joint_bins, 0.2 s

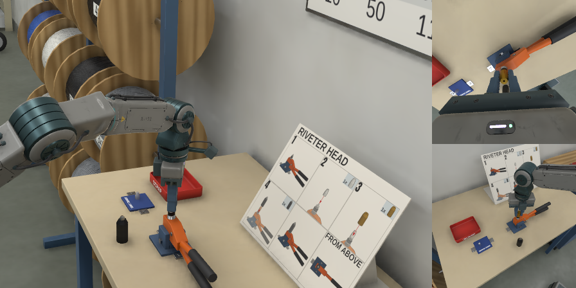R joints 28 52 41 64 -33 75 -125, 698 -83 963, 0 0 -100, -70 -72 0, 18. Torso joints 487. Camera -161 -1103 1703, 64 66 -40, 73 -68 6

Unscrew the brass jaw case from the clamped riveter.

128 128 128 128 128 128 127 1 128
